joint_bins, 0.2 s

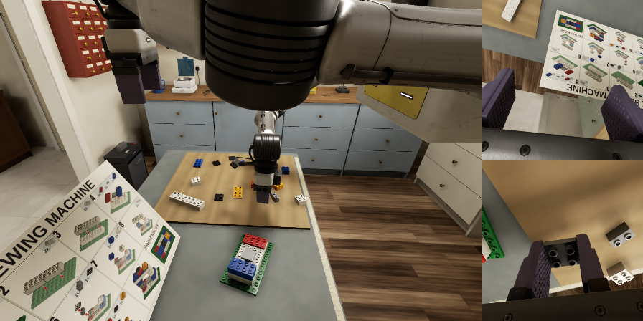R joints 46 28 -86 113 48 -90 -80, 347 -64 83, 0 -1 -100, -28 -96 1, 31. L joints 93 14 -78 70 88 -103 56, 614 49 442, 0 0 -100, 0 100 0, 94. Torso joints 480. Base. Camera 437 516 549, -3 -86 -50, -100 3 0

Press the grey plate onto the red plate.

129 103 130 106 127 125 138 4 128 128 128 128 128 128 128 255 128 128 128 128
